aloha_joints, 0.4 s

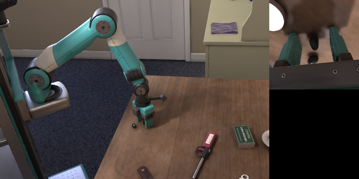R joints 25 52 115 0 13 -35, 597 -270 764, 0 0 -100, 17 -99 0, 51. Torso joints 656. Camera 188 -1298 1659, 29 79 -54, 91 -41 -11
[0.433, 0.899, 2.011, 0.001, 0.225, -0.605, 0.55, 0.656]

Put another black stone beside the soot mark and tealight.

[0.434, 0.843, 2.034, 0.001, 0.259, -0.614, 0.55, 0.656]
